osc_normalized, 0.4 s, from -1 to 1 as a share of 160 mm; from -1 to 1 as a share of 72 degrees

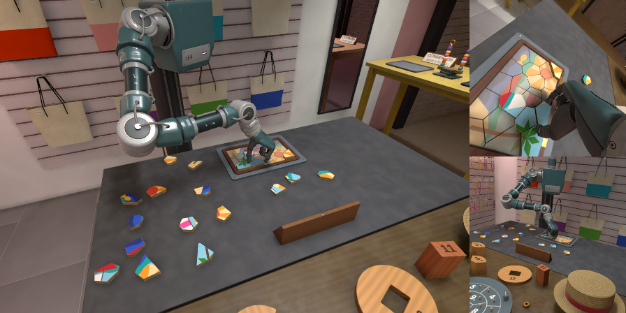R 397 14 29, -11 -15 -98, 59 79 -18, 36, tips 15 10 124, 15 77 125, 7 45 64, -10 41 58, -22 41 52. Base. Camera 807 -601 562, -53 62 -58, 77 64 -3

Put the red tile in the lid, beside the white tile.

[-0.005, -0.084, 0.140, 0.000, 0.000, 0.021, 0.15, 0.000, 0.012, 0.000, 0.000, 0.017, 0.001, 0.000, -0.005, 0.046, 0.000, -0.006, 0.019, -0.004, -0.008, 0.034, 0.000, 0.000, 0.000]
